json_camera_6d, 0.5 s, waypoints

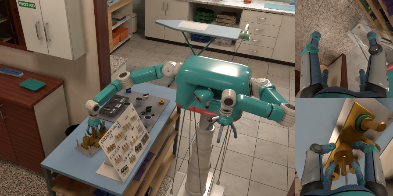R -354 232 1945, -2 84 55, 56 46 -68, 54, tips 0 -33 123, 34 0 124, 0 34 123, -33 0 123. L 382 178 1480, -2 83 55, -91 -24 33, 126, tips 0 73 123, 73 0 123, 0 -73 123, -73 0 123. Base. Camera 1348, 2 -83 -55
{"right": {"position": [-0.354, 0.232, 1.945], "rotation": [0.826, -0.291, 0.483, 0.564, 0.462, -0.685], "gripper": 0.054, "thumb": [0.000, -0.033, 0.123], "index": [0.034, 0.000, 0.124], "middle": [0.000, 0.034, 0.123], "ring": [-0.033, 0.000, 0.123]}, "left": {"position": [0.382, 0.178, 1.480], "rotation": [-0.408, 0.499, -0.765, -0.913, -0.241, 0.330], "gripper": 0.126, "thumb": [0.000, 0.073, 0.123], "index": [0.073, 0.000, 0.123], "middle": [0.000, -0.073, 0.123], "ring": [-0.073, 0.000, 0.123]}, "base": [0.000, 0.000, 0.000]}

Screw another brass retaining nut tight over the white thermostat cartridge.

{"right": {"position": [-0.354, 0.232, 1.945], "rotation": [-0.133, -0.542, 0.830, 0.991, -0.051, 0.125], "gripper": 0.045, "thumb": [0.000, -0.029, 0.124], "index": [0.028, 0.000, 0.124], "middle": [0.000, 0.029, 0.123], "ring": [-0.029, 0.000, 0.124]}, "left": {"position": [0.382, 0.178, 1.480], "rotation": [-0.408, 0.498, -0.765, -0.913, -0.241, 0.330], "gripper": 0.126, "thumb": [0.000, 0.073, 0.123], "index": [0.073, 0.000, 0.123], "middle": [0.000, -0.073, 0.123], "ring": [-0.073, 0.000, 0.123]}, "base": [0.000, 0.000, 0.001]}
